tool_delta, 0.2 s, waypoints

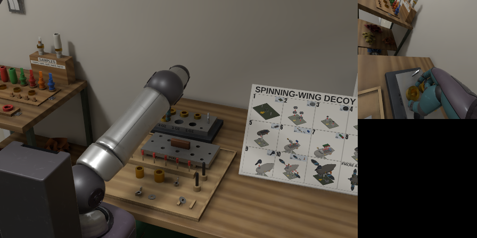R -62 880 1586, 0 100 1, -34 -1 94, 26, tips 16 17 125, 16 72 126, 6 45 63, -10 43 56, -22 42 51. Base. Camera 943, -1 49 87, 100 1 0

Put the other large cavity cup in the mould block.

R524464477502501501506t499497500i499507500m500498507r500498503l500498505 B500500500
